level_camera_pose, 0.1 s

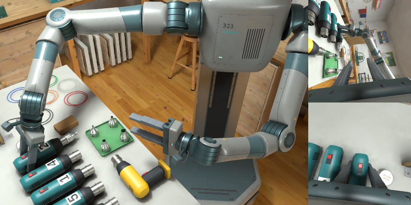R -476 903 673, -27 93 -24, -66 0 75, 54. L -74 733 707, -89 0 46, 0 -100 0, 54. Camera 1724, -1 67 74, 100 1 0
R381726418473593476434500575054 L482683427411500546500400500054

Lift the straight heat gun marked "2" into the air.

R381724418473593476434500575044
